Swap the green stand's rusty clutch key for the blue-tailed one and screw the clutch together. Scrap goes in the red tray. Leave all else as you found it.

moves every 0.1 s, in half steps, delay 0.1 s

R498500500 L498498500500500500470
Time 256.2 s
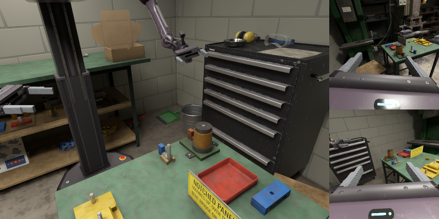C527 R409558386600507505504506400110e300487411 L535553477523507403404521479110e480480562

L484502488504502499500
L463506467510506500500
L443512446514510502500
L427516430519514503500
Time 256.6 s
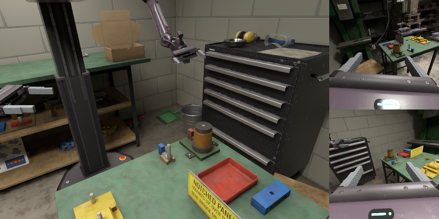C527 R409558386600507505504506400110e300487411 L528555470518513403404522485098e483476562

L415516420521518503500
L411516419523520503500
R498498502 L411518421521520503500
L411518421519520505500
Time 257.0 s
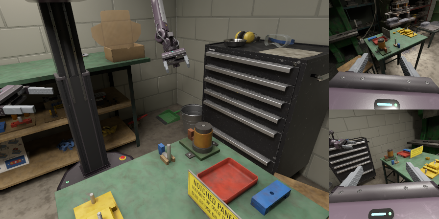C527 R409558386600507505504506400110e300487411 L509559452505529404402521501080e491473558

L413516420519520505500
L413514422519522505500
L423512433515520504500
L439510447510516502500
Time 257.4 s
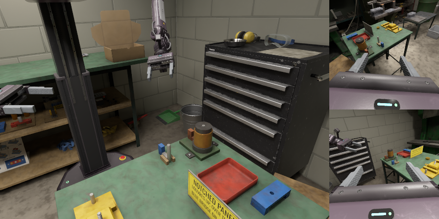C527 R409558386600507505504506400110e300487411 L491563435490541409403516519080e494479552

L461506468507510503500e496526484
L484500488e495512495
Le498502500
L500498502500500500500
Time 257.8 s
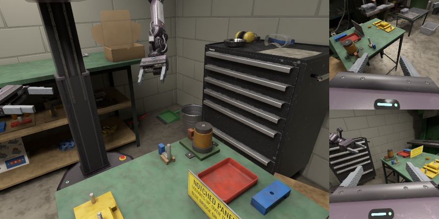C527 R409558386600507505504506400110e300487411 L486564431485544411404515523080e493482550

hold
hold
B501503500
B505509500
B511518500
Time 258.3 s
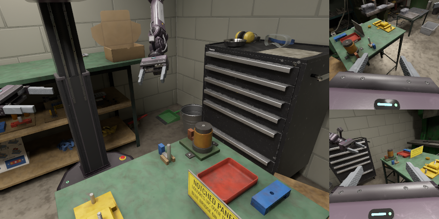C527 R409558386600507505504506400110e302487411 L486564431485544411404515523080e495482550

B516527500
B521536500
B525543500
B528549500
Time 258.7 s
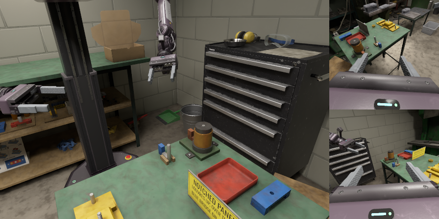C527 R424558387600507505504506400110e319487412 L501564432485544411404515523080e512482551

B530553500
B532556500
B533557500
B533557500
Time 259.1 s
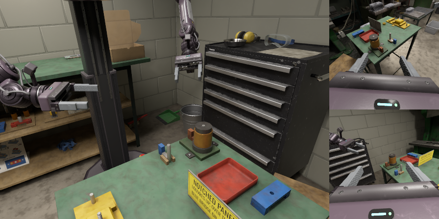C527 R452558389600507505504506400110e347487414 L529564434485544411404514523080e540482553

B532556500
B531553500
B528549500
B525544500
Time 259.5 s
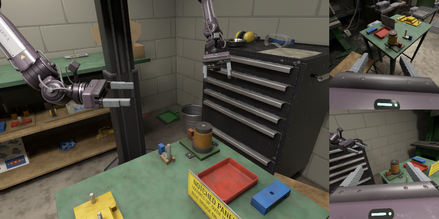C527 R481558390600507505504506400110e374487416 L557564436485544411404514523080e567482555

B521537500
B517529500
B512521500
B507512500
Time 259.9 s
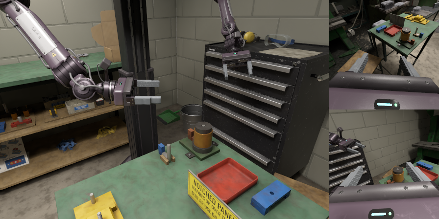C527 R498558392600507505504506400110e389487417 L575564437485544411404514523080e583482556

hold
hold
B500500500
R500506500e502510500 L500506500e500510498
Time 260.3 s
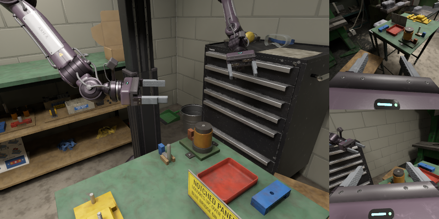C527 R499558392600507505504506400110e391487417 L576564437485544411404515523080e584482556

R504522501e502524500 L504524501e500524498
R504538501e502538500 L504538501e500538498
R500546502e504546499 L500546502e498546498
R498546502e504546499 L498546502e498546498
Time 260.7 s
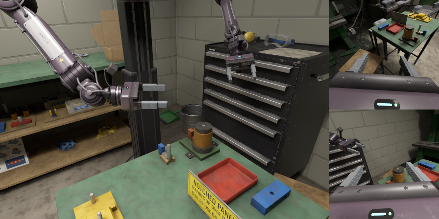C527 R500564392600507505504506400110e392495417 L577570437485544411404514523080e584490555

R496540503e500542500 L496540503e500542498
R496528503e496534499 L498528500e504534501
R498512502e496518499
hold
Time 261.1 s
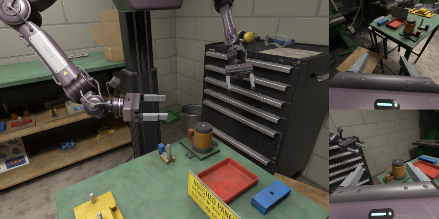C527 R500572392600507505504506400110e391502417 L577578437485544411404514523080e584497556

hold
L498502502
hold
R500500500507500503460 L496500499
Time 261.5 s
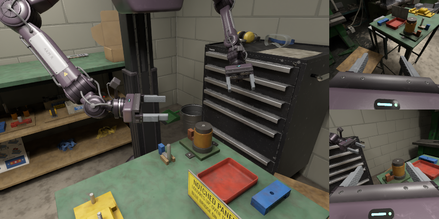C527 R500572392600507505504506400110e391502417 L577578437485544411404514523080e584496556

R510500497539506514500 L481502485502504502500
R519498493575512527500 L467506471506508501500
R521500493590516535500 L460508462509512503500
R521502493592520534500 L455508460507512503500
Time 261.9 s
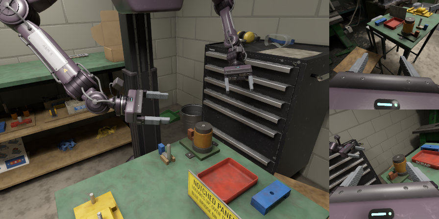C527 R503572391598519504495543410095e389499416 L572579432481546413405513528080e584501552

R521500495590528535500 L453508461507512503500
R519500495588532535500 L453508461509512503500
R517502493586538535500 L455508460507512503500
R519502493584544534500 L455508460507512503500
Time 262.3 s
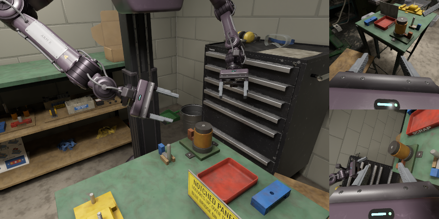C527 R508573389591541504463585461070e390499416 L562581423472550418407509537080e583508544

R521502493582548534500 L455506460507512503500
R521502493580552534500 L455506460507512503500
R519502493576558533500 L455508460507512505500
R517502493572562533500 L455508460505512505500
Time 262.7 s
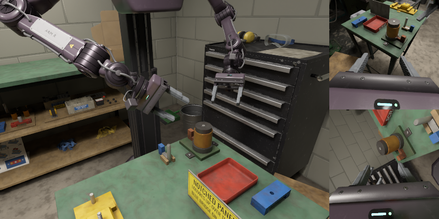C527 R512574387579561504441574532070e395504415 L552583414464553424411504545080e582514534

R517504493570566534500 L458506464505512503500
R519504493566570534500 L463504469505510503500
R519504493560574533500 L479502481e490516473
R517504493556576534500
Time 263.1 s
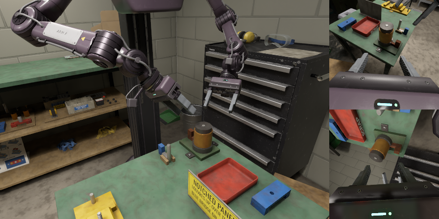C527 R516575385563577503460529587070e406513413 L544584406456555429415500552080e580519525

R516504496552580533500
R517504495548584533500
R517506493543588532500
R517506491537588531500
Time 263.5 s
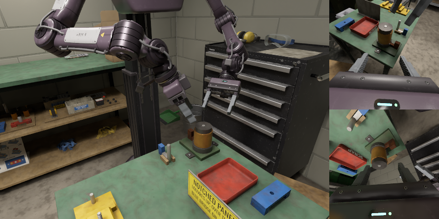C527 R520576383544590502518489598070e423520411 L544585406456555429415500552080e580519526

R515506494531584530500
R514504496524578527500e578494470
R514504498520578525500e556458431
R514504496516582528500e552426405
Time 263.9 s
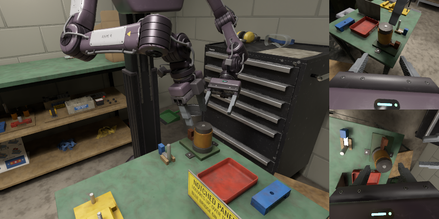C527 R524577381525597501574480564070e439518403 L544585406456555429415500552080e580519526

R511506492512588528500e565412407
R511508492509594529500e580410425
R509504493506582525500e577424450
R503498495502544514500e547458479 L498498502
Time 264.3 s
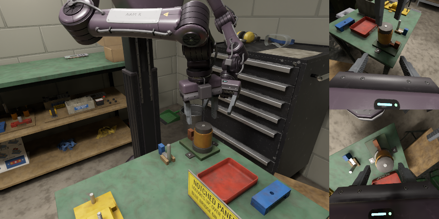C527 R527579380504600500600496503070e454500387 L544585406456555429415500552080e580519526

R498498500
hold
hold
hold
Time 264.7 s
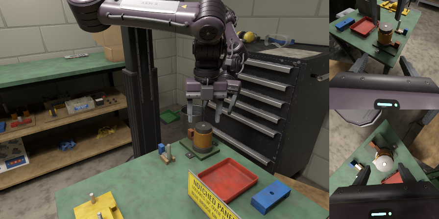C527 R527579379500600500600500492070e456499386 L544585406456555429415500552080e580518526

hold
hold
R499498504
hold
